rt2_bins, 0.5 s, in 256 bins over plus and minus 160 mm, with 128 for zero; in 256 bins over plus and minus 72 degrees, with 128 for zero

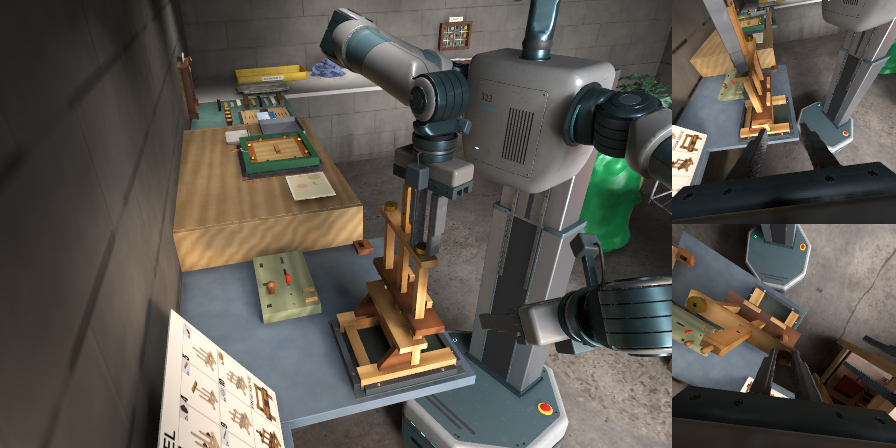R 550 165 327, 1 0 -100, -4 100 0, 26. L 532 335 267, -27 -70 -66, -94 35 0, 60. Base. Camera 1054 623 759, -49 -71 -50, -81 58 -3

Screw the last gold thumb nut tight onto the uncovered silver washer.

0 128 128 128 128 128 128 181 128 128 128 128 128 128 136 128 128 128
